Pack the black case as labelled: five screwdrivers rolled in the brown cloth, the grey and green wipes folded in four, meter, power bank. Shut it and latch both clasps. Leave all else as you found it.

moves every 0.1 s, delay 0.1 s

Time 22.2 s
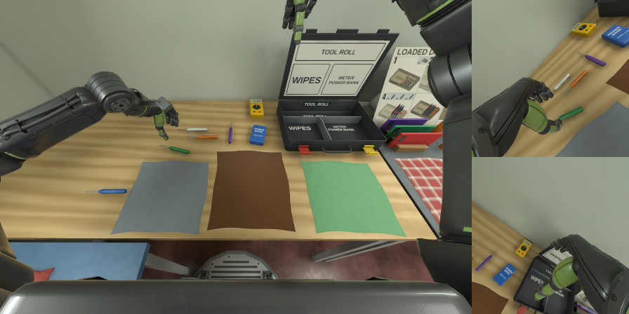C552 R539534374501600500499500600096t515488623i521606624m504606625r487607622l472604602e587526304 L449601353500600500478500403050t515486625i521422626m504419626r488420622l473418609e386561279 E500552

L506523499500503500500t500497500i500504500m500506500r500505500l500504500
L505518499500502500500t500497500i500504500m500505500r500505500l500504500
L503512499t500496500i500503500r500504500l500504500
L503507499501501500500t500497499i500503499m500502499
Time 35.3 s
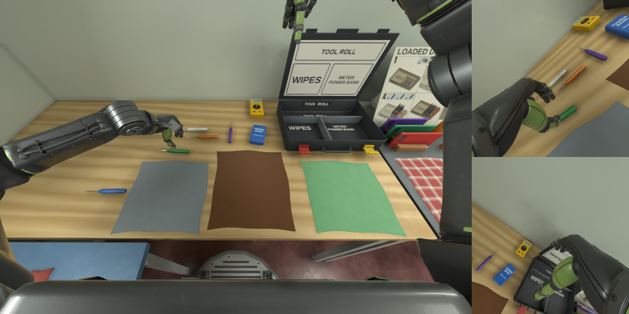C552 R539534374501600500499500600096t515488623i521606624m504606625r487607622l472604602e587526305 L450612353501600506485506401035t515478624i524428625m506428625r490460566l478461560e386565277 E500552

L495524497495493501500
L498521498497496501500
L500516498
L500511498
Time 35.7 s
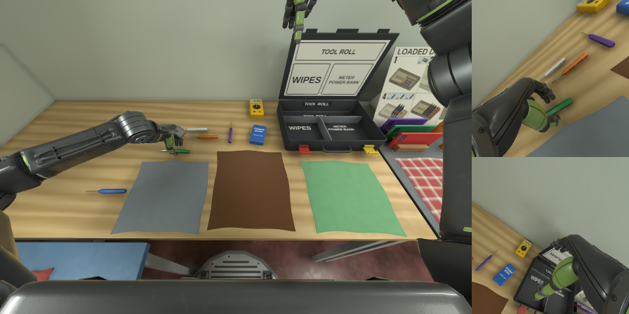C552 R539534374501600500499500600096t515488623i521606624m504606625r487607622l472604602e587526304 L448622351500600500493500400034t515478624i524429625m506429626r490460566l478461560e387569278 E500552

L500505499
Lm500499500
hold
hold
hold
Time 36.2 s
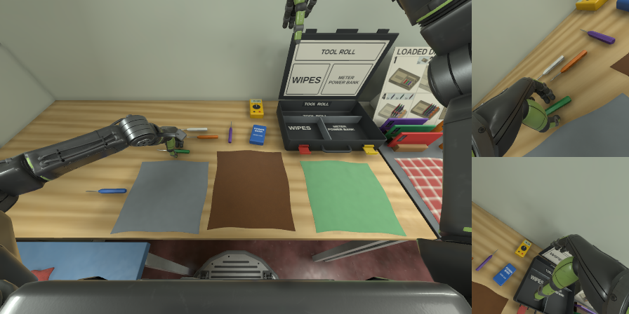C552 R539533374501600500499500600096t515488623i521606624m504606625r487607622l472604602e587526305 L448624352500600500493500400034t515478624i524429625m506429625r490460566l478461560e387570278 E500552

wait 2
Lm500499500
hold
Lt500495499i500502500m500502499
L500500498t501482496i499508499m500509498r500500498l501500498
Lt503469490i498514496m499515495r500500497
L500499498t504468487i498516495m499516494l501500497
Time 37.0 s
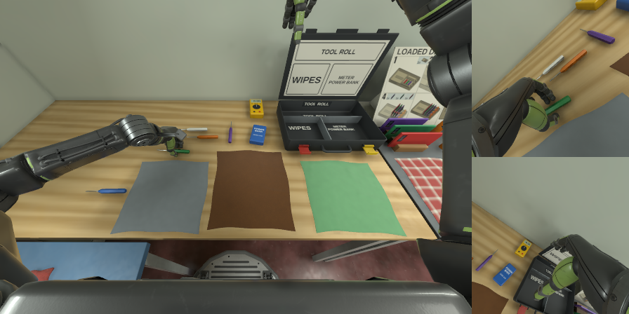C552 R539534374501600500499500600096t515488623i521606624m504606625r487607622l472604602e587526305 L448624351500600500493500400020t515468623i523433625m506434624r490460565l479461559e387570278 E500552

Lt503478490i499513496m500513495r500500497
Lt501485494i499511497m500510497r500500497l500500498
Lt500490497i499510498m500508498l500500498
Lt499494499i499506499m499505499r500500497l500500498
